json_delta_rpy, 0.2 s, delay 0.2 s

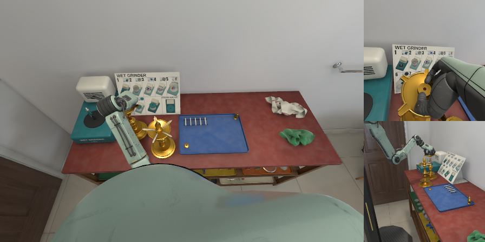R 708 46 270, 32 25 -91, 61 -79 0, 17, tips 24 31 130, 23 80 131, 8 54 76, -13 52 67. Base. Head -23 57. Camera 95 -28 939, 50 -22 -84, -40 -92 0

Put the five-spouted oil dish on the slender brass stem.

{"arm": {"position": {"x": -0.6, "y": 0.6, "z": -0.9}, "grip": 0.01}}
